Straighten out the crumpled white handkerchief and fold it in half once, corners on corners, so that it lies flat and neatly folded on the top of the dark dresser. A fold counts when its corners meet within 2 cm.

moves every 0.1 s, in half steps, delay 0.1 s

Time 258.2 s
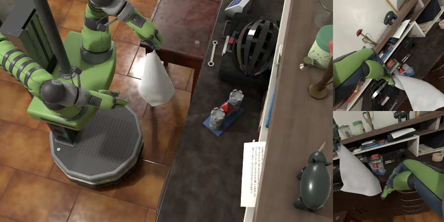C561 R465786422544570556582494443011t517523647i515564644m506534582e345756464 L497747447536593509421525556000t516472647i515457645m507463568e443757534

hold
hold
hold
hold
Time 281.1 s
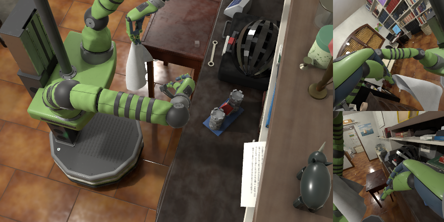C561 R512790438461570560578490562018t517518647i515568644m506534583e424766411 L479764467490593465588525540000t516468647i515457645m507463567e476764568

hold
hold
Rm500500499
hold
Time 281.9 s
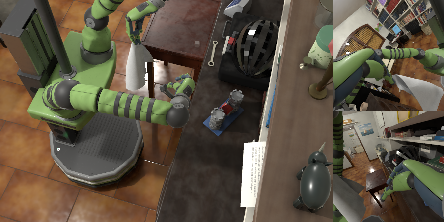C561 R512790438461570560578490562019t516517647i515568644m505534582e424766411 L479764467490593465588525540000t516468647i515457645m507463567e476764568

Rt499497500m501500499
hold
hold
hold
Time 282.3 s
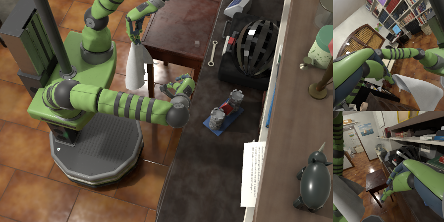C561 R512790438461570560578490562021t516514647i515568644m506533582e424766411 L479764467490593465588525540000t516468647i515457645m507463567e476764568

hold
hold
hold
hold
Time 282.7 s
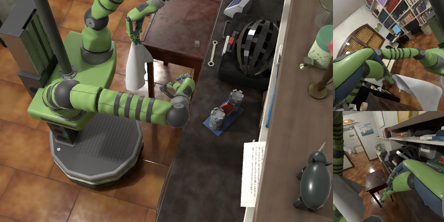C561 R512790438461570560578490562022t516514647i515568644m506533582e424766411 L479764467490593465588525540000t516468647i515457645m507463567e476764568

hold
hold
hold
hold
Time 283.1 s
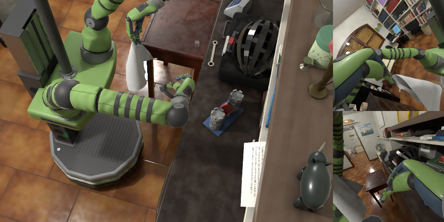C561 R512790438461570560578490562022t516514647i515568644m506533582e424766411 L479764467490593465588525540000t516468647i515457645m507463567e476764568

Rt499499499
hold
hold
hold
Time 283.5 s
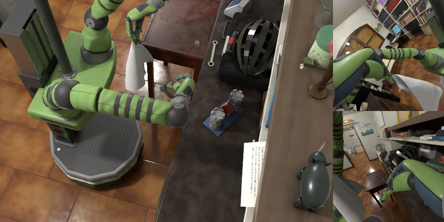C561 R512790438461570560578490562020t516515647i515568644m506533582e424766411 L479764467490593465588525540000t516468647i515457645m507463567e476764568

hold
hold
hold
hold
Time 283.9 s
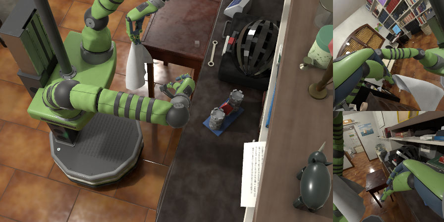C561 R512790438461570560578490562020t516516647i515568644m506533582e424766411 L479764467490593465588525540000t516468647i515457645m507463567e476764568

hold
hold
hold
hold
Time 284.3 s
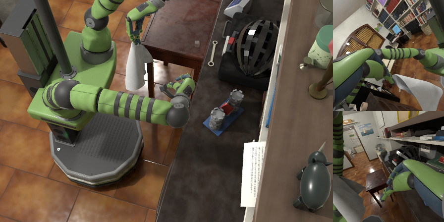C561 R512790438461570560578490562020t516516647i515568644m506533582e424766411 L479764467490593465588525540000t516468647i515457645m507463567e476764568

Rt499497499
hold
Rm500501500
hold
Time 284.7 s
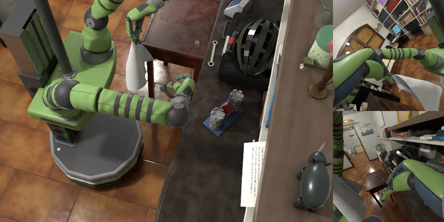C561 R512790438461570560578490562020t516516647i515568644m506533582e424766411 L479764467490593465588525540000t516468647i515457645m507463567e476764568

hold
hold
hold
hold
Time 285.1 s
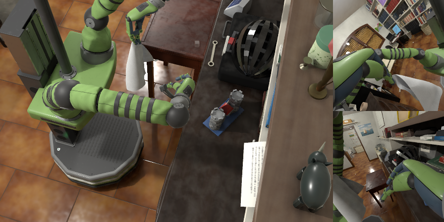C561 R512790438461570560578490562020t516516647i515568644m506534582e424766411 L479764467490593465588525540000t516468647i515457645m507463567e476764568

hold
hold
hold
hold
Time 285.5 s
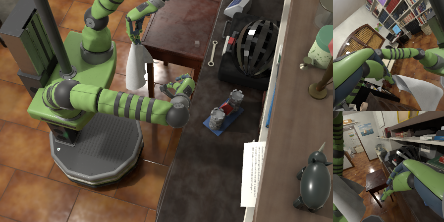C561 R512790438461570560578490562020t516516647i515568644m506534582e424766411 L479764467490593465588525540000t516468647i515457645m507463567e476764568

hold
hold
hold
Rm501500500
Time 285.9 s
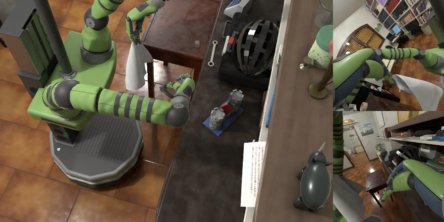C561 R512790438461570560578490562020t516516647i515568644m506534582e424766411 L479764467490593465588525540000t516468647i515457645m507463567e476764568

hold
hold
hold
hold
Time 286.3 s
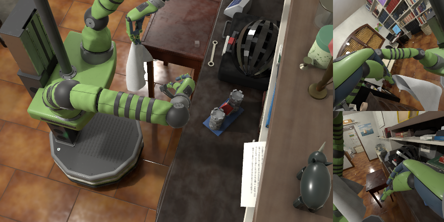C561 R512790438461570560578490562020t517516647i515568644m507534582e424766411 L479764467490593465588525540000t516468647i515457645m507463567e476764568

hold
hold
hold
Rm499500500
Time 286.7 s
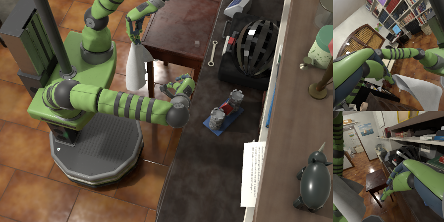C561 R512790438461570560578490562020t517516647i515568644m507534582e424766411 L479764467490593465588525540000t516468647i515457645m507463567e476764568

hold
hold
hold
hold
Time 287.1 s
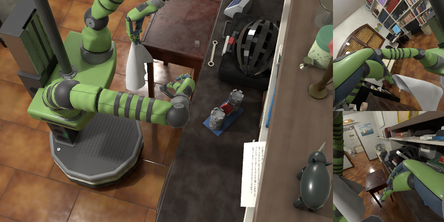C561 R512790438461570560578490562020t516516647i515568644m505534582e424766411 L479764467490593465588525540000t516468647i515457645m507463567e476764568

hold
hold
hold
hold
hold
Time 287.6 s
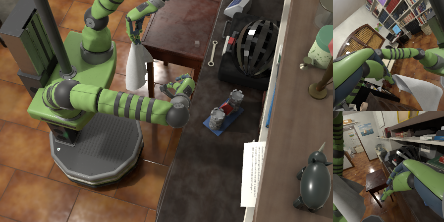C561 R512790438461570560578490562020t516516647i515568644m505534582e424766411 L479764467490593465588525540000t516468647i515457645m507463567e476764568

Rt499497500m501500499
hold
Rt499498500
hold
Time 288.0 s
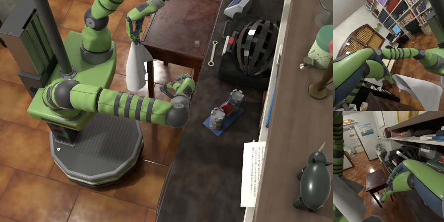C561 R512790438461570560578490562022t516514647i515568644m506534582e424766411 L479764467490593465588525540000t516468647i515457645m507463567e476764568

hold
hold
hold
hold
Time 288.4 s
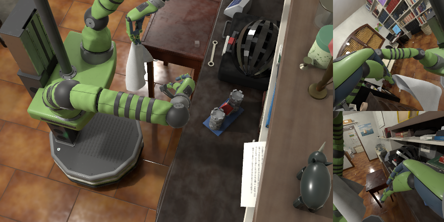C561 R512790438461570560578490562022t516514647i515568644m506534581e424766411 L479764467490593465588525540000t516468647i515457645m507463567e476764568

hold
hold
hold
hold
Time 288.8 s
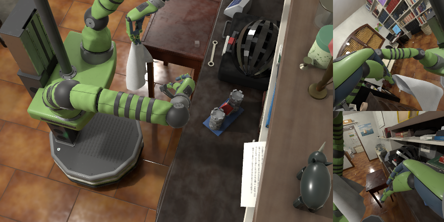C561 R512790438461570560578490562022t516514647i515568644m506534581e424766411 L479764467490593465588525540000t516468647i515457645m507463567e476764568

hold
hold
hold
hold
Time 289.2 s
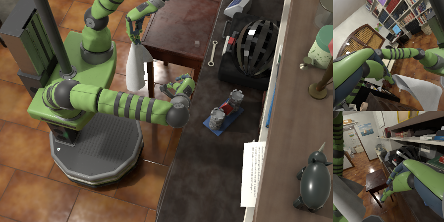C561 R512790438461570560578490562022t516514647i515568644m506534581e424766411 L479764467490593465588525540000t516468647i515457645m507463567e476764568

Rt499499499
hold
hold
hold
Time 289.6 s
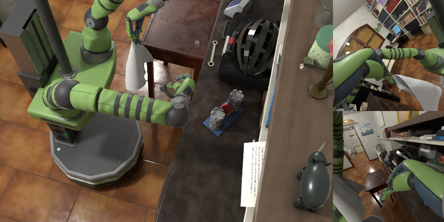C561 R512790438461570560578490562021t516515646i515568644m506534581e424766411 L479764467490593465588525540000t516468647i515457645m507463567e476764568

Rt499498499
hold
Rm500500501
hold
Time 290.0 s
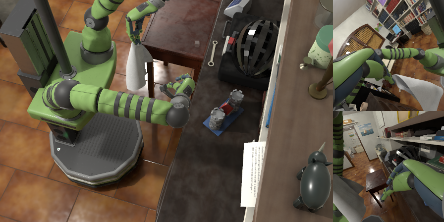C561 R512790438461570560578490562020t516516647i515568644m506534581e424766411 L479764467490593465588525540000t516468647i515457645m507463567e476764568

hold
hold
hold
hold
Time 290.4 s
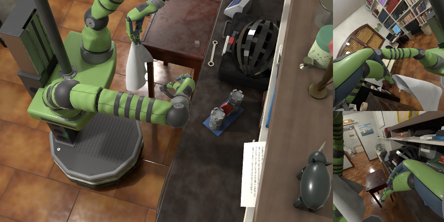C561 R512790438461570560578490562020t516516647i515568644m506534582e424766411 L479764467490593465588525540000t516468647i515457645m507463567e476764568

hold
hold
hold
hold
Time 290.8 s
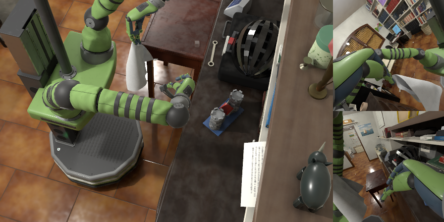C561 R512790438461570560578490562020t516516647i515568644m506534582e424766411 L479764467490593465588525540000t516468647i515457645m507463567e476764568

hold
hold
hold
hold
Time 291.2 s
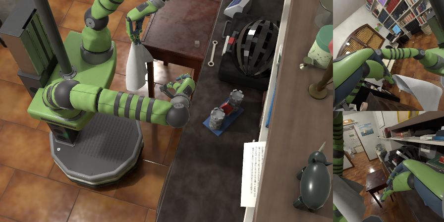C561 R512790438461570560578490562020t516516647i515568644m506534582e424766411 L479764467490593465588525540000t516468647i515457645m507463567e476764568

hold
hold
hold
hold
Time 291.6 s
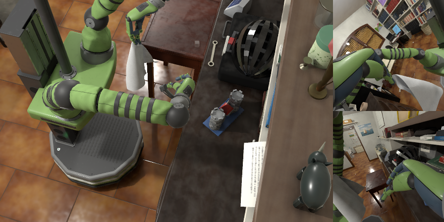C561 R512790438461570560578490562020t516516647i515568644m506534582e424766411 L479764467490593465588525540000t516468647i515457645m507463567e476764568

hold
hold
hold
hold
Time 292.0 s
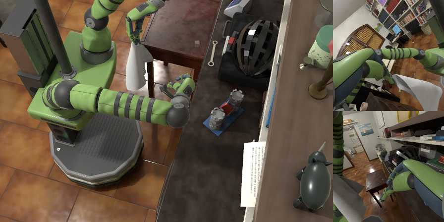C561 R512790438461570560578490562020t516516647i515568644m506534582e424766411 L479764467490593465588525540000t516468647i515457645m507463567e476764568

hold
hold
hold
hold
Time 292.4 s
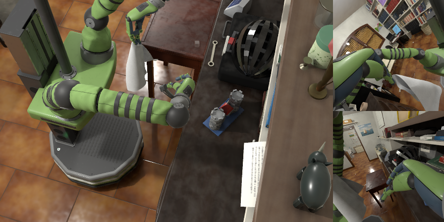C561 R512790438461570560578490562020t516516647i515568644m506534582e424766411 L479764467490593465588525540000t516468647i515457645m507463567e476764568

hold
hold
hold
hold
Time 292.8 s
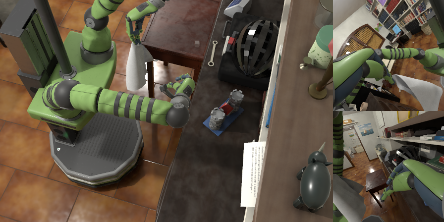C561 R512790438461570560578490562020t516516647i515568644m506534582e424766411 L479764467490593465588525540000t516468647i515457645m507463567e476764568

hold
hold
hold
hold
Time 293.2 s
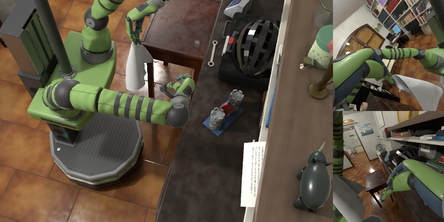C561 R512790438461570560578490562020t516516647i515568644m506534582e424766411 L479764467490593465588525540000t516468647i515457645m507463567e476764568

hold
hold
hold
hold
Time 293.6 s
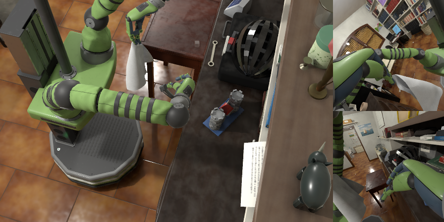C561 R512790438461570560578490562020t516516647i515568644m506534582e424766411 L479764467490593465588525540000t516468647i515457645m507463567e476764568

hold
hold
hold
hold
